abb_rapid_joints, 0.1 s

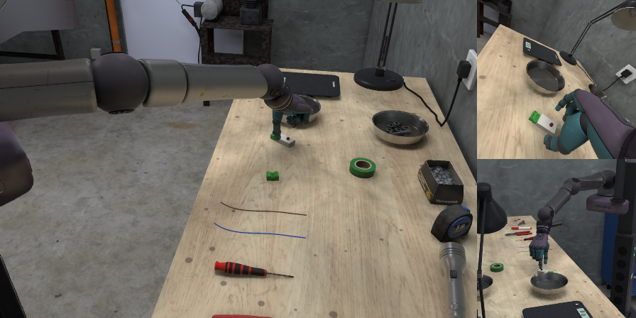R joints -73 93 58 23 -43 33 -18, 79 804 946, -11 9 -99, -20 97 12, 35, tips 15 13 124, 15 81 125, 6 44 74, -10 41 66, -22 39 60. Torso joints 829. Camera 814 107 1526, -67 49 -56, 59 81 1
MoveAbsJ [-73.4,92.7,57.7,23.3,-43.1,33.3,-18.0], vmax, fine, tool0;
g_MoveTo 34.6;
Set_thumb [15.1,12.8,124.1];
Set_index [15.1,81.4,125.4];
Set_middle [6.4,43.5,74.2];
Set_ring [-9.6,40.6,65.8];
Set_little [-21.6,38.9,59.5];
Set_torso [829.3];

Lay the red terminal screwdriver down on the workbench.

MoveAbsJ [-64.7,81.9,53.7,45.4,-48.9,27.8,-4.5], vmax, fine, tool0;
g_MoveTo 43.0;
Set_thumb [15.2,2.8,124.1];
Set_index [15.1,91.4,125.4];
Set_middle [6.4,43.5,74.3];
Set_ring [-9.6,40.3,65.1];
Set_little [-21.0,39.5,58.7];
